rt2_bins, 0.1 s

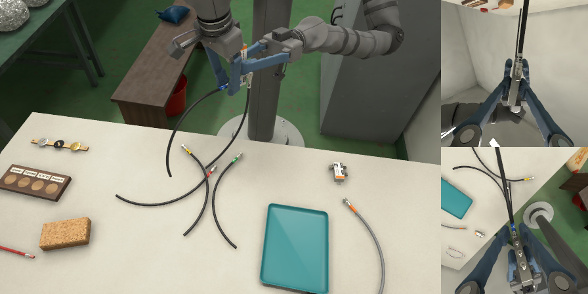R 661 -78 263, -13 10 -99, -65 -76 1, 22. L 624 -52 293, 75 -65 13, 63 76 15, 16. Camera 1228 13 753, -61 -13 -78, -16 99 -4

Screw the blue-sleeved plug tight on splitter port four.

0 128 128 128 128 128 128 254 128 128 128 128 128 128 255
